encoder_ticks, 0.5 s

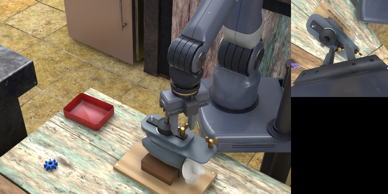R joints -54 11 106 0 63 -58, 248 264 1017, -1 -1 -100, -93 -37 1, 36. Torso joints 506. Camera 351 1047 1790, -1 -76 -65, -100 1 0
1431,2178,3258,2054,2763,1391,36,506

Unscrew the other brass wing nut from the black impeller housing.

1444,2150,3275,2054,2775,1379,36,506
